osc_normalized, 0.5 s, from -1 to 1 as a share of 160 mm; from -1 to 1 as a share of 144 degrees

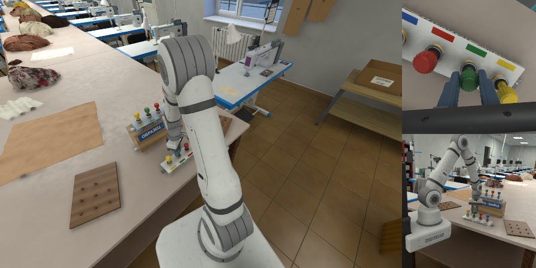R 483 1 75, 0 0 -100, -75 66 0, 26. Base. Camera -6 113 730, 61 -32 -73, -46 -89 0

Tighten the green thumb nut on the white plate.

[0.000, 0.000, 0.000, 0.000, 0.000, -0.002, 0.25, 0.000, 0.000, 0.000]
